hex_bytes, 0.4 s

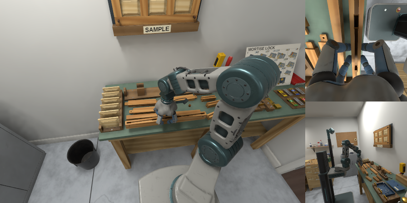R 68 625 420, 0 100 0, -59 0 -81, 35, tips 0 -27 156, 27 0 157, 0 27 156, -27 0 156. Base. Head -9 49. Camera 656, 0 75 66, 100 0 0

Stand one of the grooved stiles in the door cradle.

763794731800800800E03800800800800800800800800800800800800800800800800800
